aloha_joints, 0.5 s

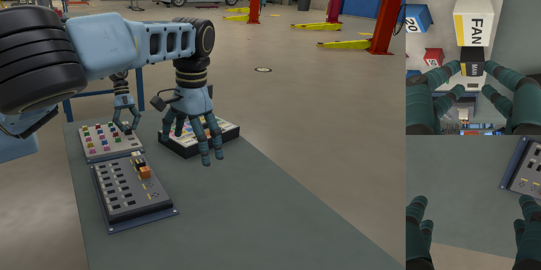R joints 26 121 -18 123 -61 84 110, 332 -396 274, 0 0 -100, 0 100 0, 112, tips 19 -66 131, 19 66 131, -19 66 131, -19 -66 131. L joints 92 40 -123 70 -45 61 -7, 523 202 35, -14 -43 -89, 95 -30 0, 26, tips 19 19 131, 19 -22 131, -19 -19 131, -19 19 131. Torso joints 709. Base. Camera -57 -840 599, 61 64 -46, 73 -68 2
[1.609, 0.691, -2.147, 1.220, -0.793, 1.056, -0.117, 0.23, 0.019, 0.019, 0.131, 0.019, -0.022, 0.131, -0.019, -0.019, 0.131, -0.019, 0.019, 0.131, 0.458, 2.108, -0.314, 2.151, -1.062, 1.472, 1.918, 1.00, 0.019, -0.066, 0.131, 0.019, 0.066, 0.131, -0.019, 0.066, 0.131, -0.019, -0.066, 0.131, 0.709, 0.000, 0.000, 0.000]

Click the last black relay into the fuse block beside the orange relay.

[1.659, 0.713, -2.147, 1.261, -0.800, 1.081, -0.086, 0.07, 0.019, 0.006, 0.126, 0.019, -0.003, 0.124, -0.019, -0.003, 0.124, -0.019, 0.003, 0.124, 0.460, 2.108, -0.315, 2.151, -1.062, 1.472, 1.917, 1.00, 0.019, -0.066, 0.131, 0.019, 0.066, 0.131, -0.019, 0.066, 0.131, -0.019, -0.066, 0.131, 0.709, 0.000, 0.000, 0.000]
